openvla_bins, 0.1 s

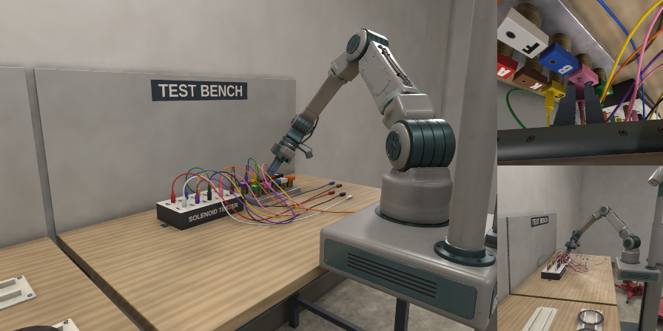R 77 34 1264, -55 83 8, 16 20 -97, 11. Base. Camera 377, -1 -98 -20

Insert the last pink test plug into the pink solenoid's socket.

128 131 129 128 128 128 0 128 128 128
